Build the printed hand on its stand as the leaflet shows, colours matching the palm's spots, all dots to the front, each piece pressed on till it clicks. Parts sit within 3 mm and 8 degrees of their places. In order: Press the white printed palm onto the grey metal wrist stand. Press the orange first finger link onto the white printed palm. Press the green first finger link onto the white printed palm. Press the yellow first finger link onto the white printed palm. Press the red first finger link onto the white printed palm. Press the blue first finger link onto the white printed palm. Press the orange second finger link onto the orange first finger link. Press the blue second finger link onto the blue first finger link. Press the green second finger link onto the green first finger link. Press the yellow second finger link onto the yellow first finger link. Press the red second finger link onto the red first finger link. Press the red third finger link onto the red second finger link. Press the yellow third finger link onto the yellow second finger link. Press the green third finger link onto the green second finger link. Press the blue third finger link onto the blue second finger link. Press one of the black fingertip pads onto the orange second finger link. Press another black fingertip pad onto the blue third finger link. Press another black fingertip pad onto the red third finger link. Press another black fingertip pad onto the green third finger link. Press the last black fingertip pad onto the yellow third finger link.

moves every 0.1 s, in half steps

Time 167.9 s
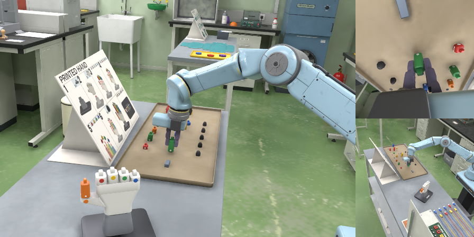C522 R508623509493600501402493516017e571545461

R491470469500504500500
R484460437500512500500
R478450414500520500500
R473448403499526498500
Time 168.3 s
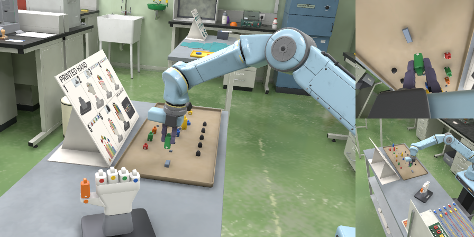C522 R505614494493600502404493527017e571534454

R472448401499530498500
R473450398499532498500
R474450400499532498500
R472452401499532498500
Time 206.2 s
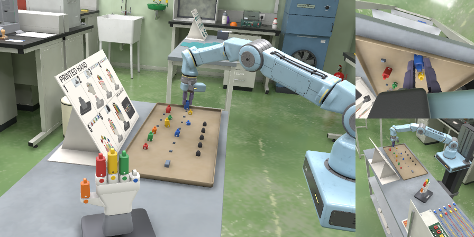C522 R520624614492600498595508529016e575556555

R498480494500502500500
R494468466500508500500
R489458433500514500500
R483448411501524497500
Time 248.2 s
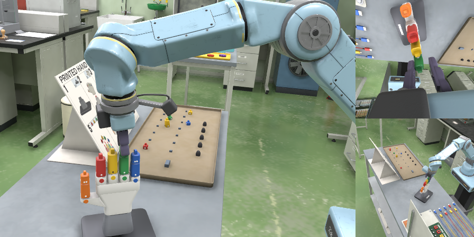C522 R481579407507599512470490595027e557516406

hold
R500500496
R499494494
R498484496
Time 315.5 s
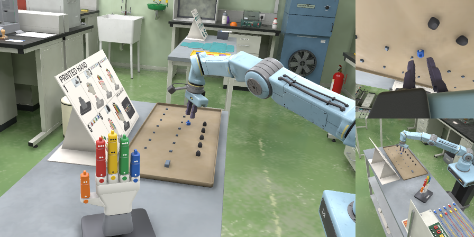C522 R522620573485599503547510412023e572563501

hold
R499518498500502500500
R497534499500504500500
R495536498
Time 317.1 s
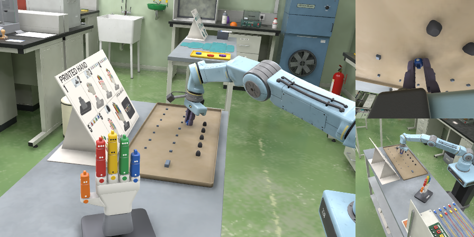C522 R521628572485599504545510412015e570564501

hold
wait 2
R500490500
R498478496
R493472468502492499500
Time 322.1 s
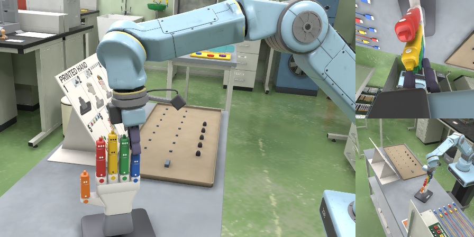C522 R487580408512599495470508595015e559517423

R500526500
hold
R500516500
R500500500
R500492500
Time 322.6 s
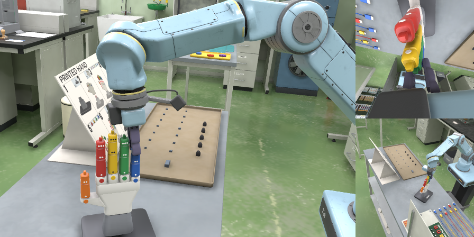C522 R487580408513599495470508595015e559517423

R500492500
hold
hold
R500492500500500500510
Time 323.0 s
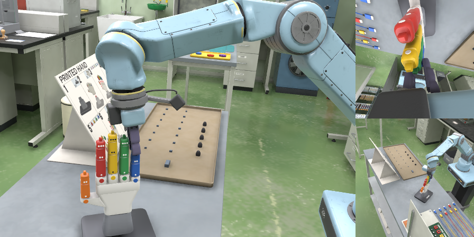C522 R487580408513599495470509595015e559517423

R500492500500500500508
hold
hold
R500502500
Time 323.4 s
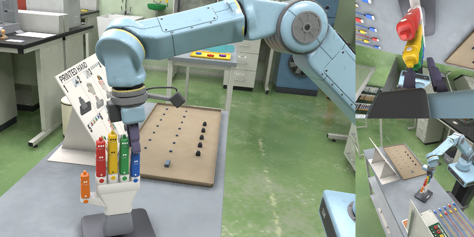C522 R487579408513599495470509595023e559517423

R501500497
R500494496
R499484498
R505478515
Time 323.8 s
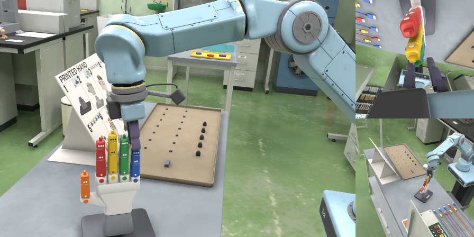C522 R487576408513599495470509595023e559517422

R516476543
R529488572498496501500
R539514594499488503500
R542536602499482503500
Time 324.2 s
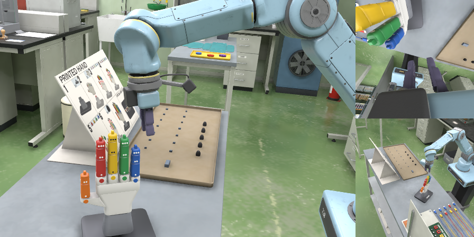C522 R494577425512599495464509593023e565511430

R544544601497476503500
R542546602498472505500
R543548604498470505500
R542548602498468505500
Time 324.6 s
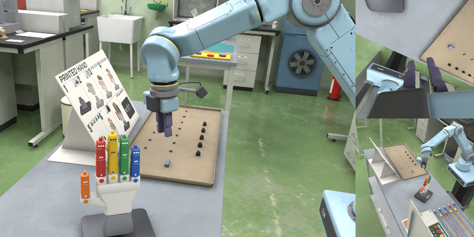C522 R503588448510599496444509583023e572506442

R542548602498468505500
R541548600500468504500
R542550602500468504500
R542550602498468505500
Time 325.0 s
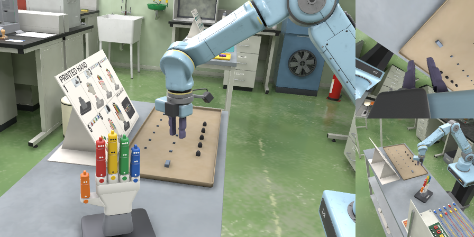C522 R512599470507600497425507566023e576507455

R543550604499468507500
R542548602501468506500
R542548602502468504500
R542546602500468504500
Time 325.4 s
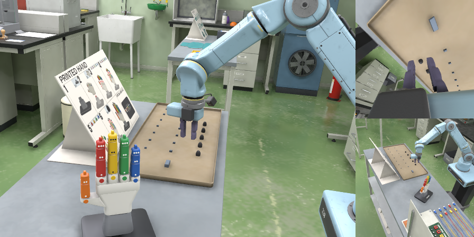C522 R522609493504600498411504545023e580510469

R542546602500468504500
R542544602502468506500
R540540598502468506500
R534530583502474504500
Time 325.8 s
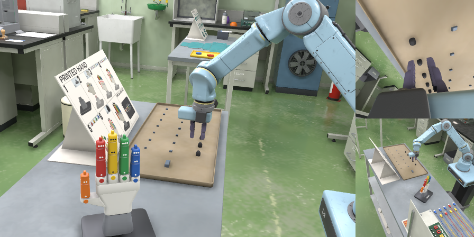C522 R531619515501600500403501522023e586517484

R524520560501482502500
R513510529501490502500
R505504511
hold
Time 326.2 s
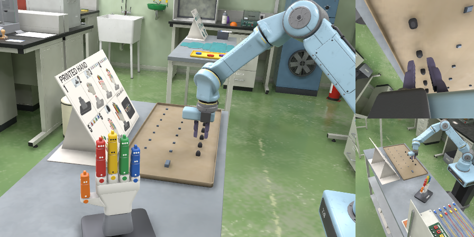C522 R533621521500600500401500516023e589520489

hold
hold
R502518499500502500500
R502536499
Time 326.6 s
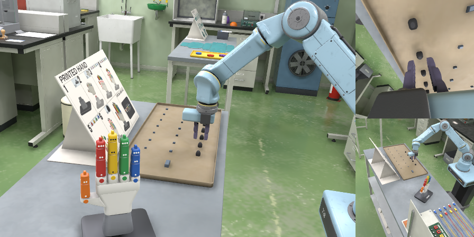C522 R534623521500600500401500517023e588521490

R500538500500502500500
R498528501
R498516501
R496506502
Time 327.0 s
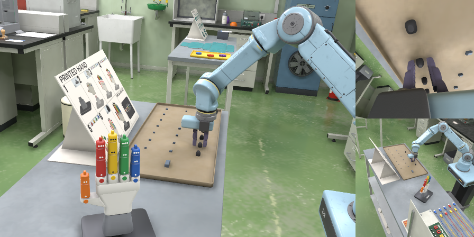C522 R533629521500600500402500518023e586524491

R496502500
hold
hold
R500500500500500500477
hold
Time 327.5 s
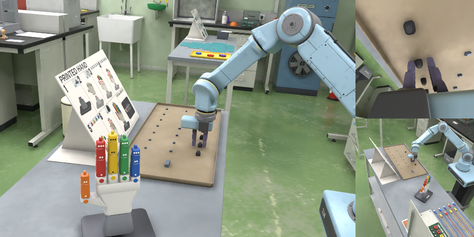C522 R533629521500600500402500518023e586525491

hold
hold
hold
hold
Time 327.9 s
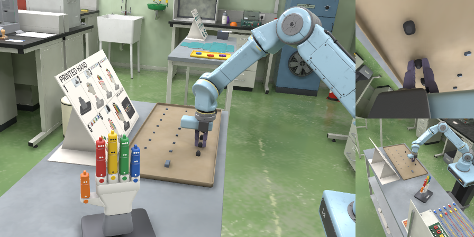C522 R533629521500600500402500518014e586525491

hold
hold
R500490500
R496478495
R479466467500506500500
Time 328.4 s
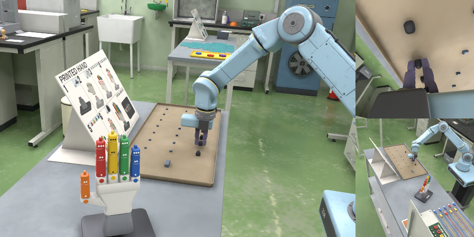C522 R532626521500600500402500518013e586523491

R462454438499512498500
R452444418499518498500
R450440415500522500500
R447438414498526501500
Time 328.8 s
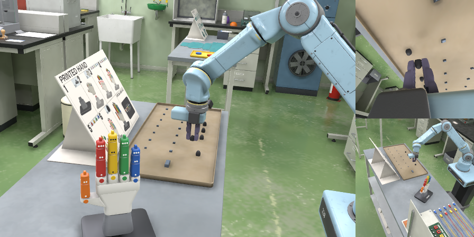C522 R523615505500600500405500530013e582516479

R446436410498528501500
R447436412499528498500
R447434412499530498500
R447436414500530500500
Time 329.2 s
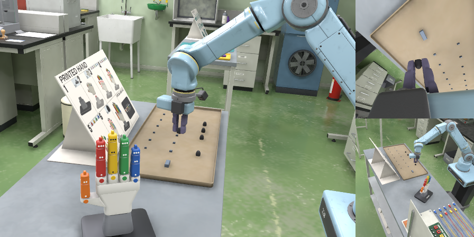C522 R511601485500600499414500551013e578510465

R447436414500528500500
R447438412499528498500
R447440412497530499500
R446440410498530501500
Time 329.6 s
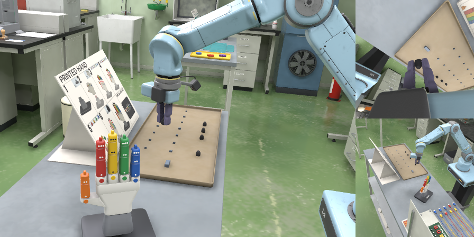C522 R499586465500600498427501569013e574508452

R446440410500528500500
R446444410499528498500
R443446409499530498500
R445450408499530498500
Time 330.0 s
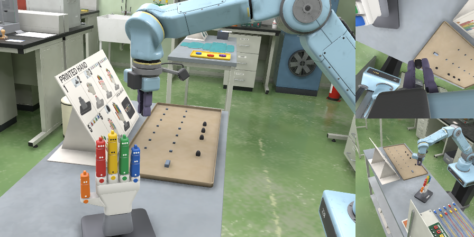C522 R487573445500600498445502583013e567511441

R444456405499530498500
R446466410500528500500
R448474416500524500500
R461484436498518501500
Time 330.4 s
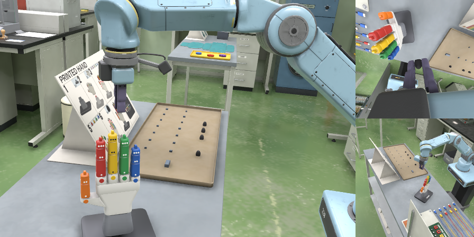C522 R475565425500600498464502593013e556521428

R472496455497512499500
R487498480499508498500
R494502492
hold
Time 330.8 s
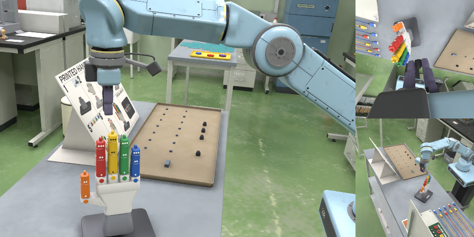C522 R471564419500600497470503595013e551528424

hold
hold
hold
B500502500
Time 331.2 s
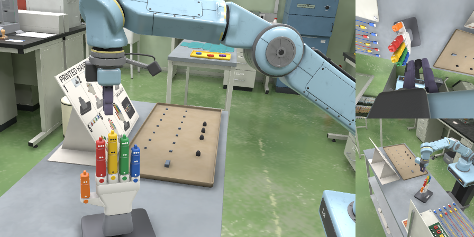C522 R471564419500600497470503595013e551528424

B500513500
B499528500
B498539500
B499539500
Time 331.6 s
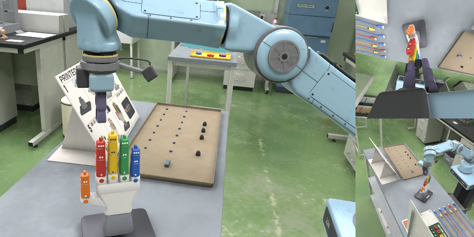C522 R469564406500600497470503595013e549528414

B499529499
B499513499
hold
hold
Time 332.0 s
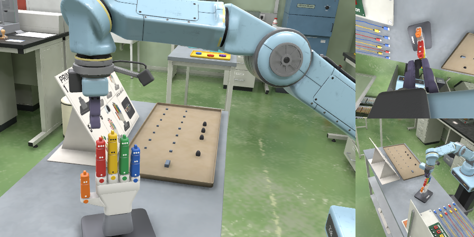C522 R468564401500600497470503595013e548528406

hold
hold
hold
hold
hold
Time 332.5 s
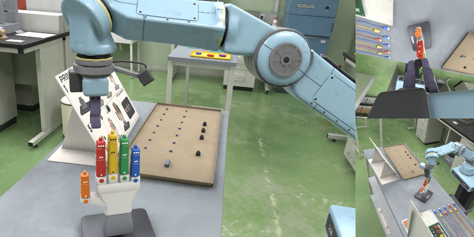C522 R468564401500600497470503595013e548528407

R500502489
R498508475
R494524457
R490542446
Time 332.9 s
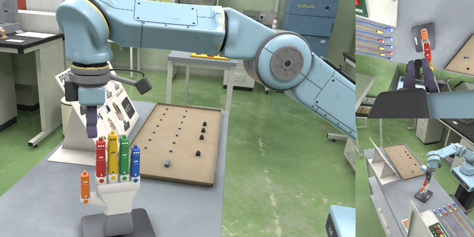C522 R468568395500600497470503595013e547529404

R490560452
R495568467
R497554484
R498532496
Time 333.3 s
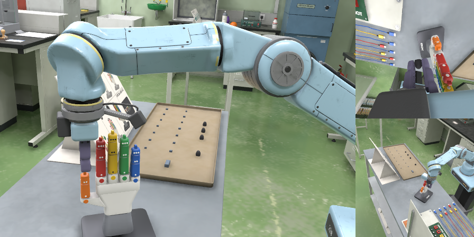C522 R466580388500600497470503595013e546531401

R495520518
R488512538
R485510546
R487508540
